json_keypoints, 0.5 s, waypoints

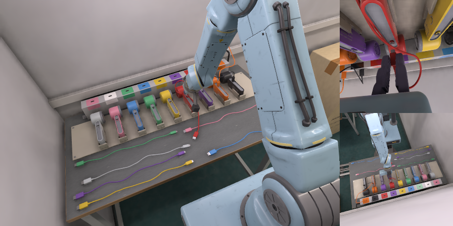R 592 6 91, 58 1 -81, -1 100 0, 11. Base. Camera 18 260 640, 65 -19 -73, -36 -93 -8
{"arm": {"points": [522.9, 4.6, 189.0, 592.7, -9.6, 91.2, 592.2, 21.0, 91.2]}, "base": [0.0, 0.0, 0.000]}

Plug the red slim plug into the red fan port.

{"arm": {"points": [525.7, 5.4, 175.2, 593.8, -3.5, 76.3, 593.5, 16.5, 76.3]}, "base": [0.0, -0.1, 0.000]}
